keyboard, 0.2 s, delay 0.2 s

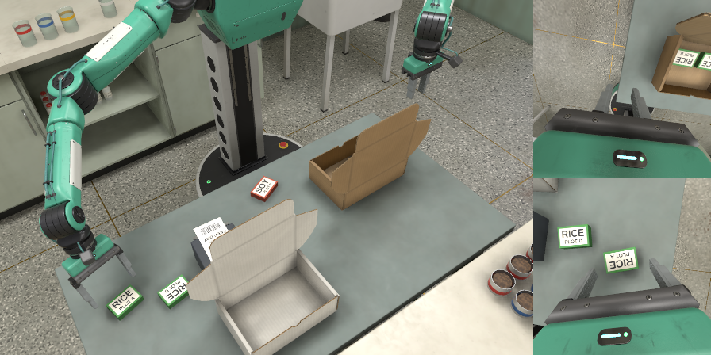R -413 983 552, 33 90 -29, -67 0 -75, 99. L 402 864 1109, 0 100 -1, -84 0 -54, 35. Base. Camera 1048, -3 74 67, 100 5 0

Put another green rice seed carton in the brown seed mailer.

R> d7 f20 s5 L> s1
